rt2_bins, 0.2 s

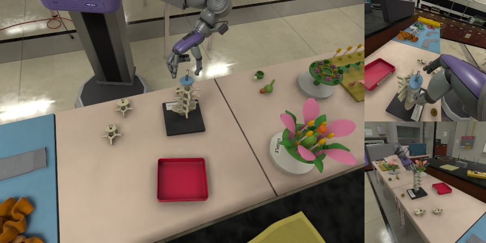R 516 515 1030, 40 8 -91, 19 -98 0, 65, tips 15 7 122, 23 87 123, 7 87 123, -9 31 79, -18 32 70. Base. Camera 1023 482 1551, -51 4 -86, -1 100 6

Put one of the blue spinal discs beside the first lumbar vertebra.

0 135 130 122 128 128 128 76 128 128 128 128 128 128 128 128 128 128 128 128 128 128 128 128 128 128
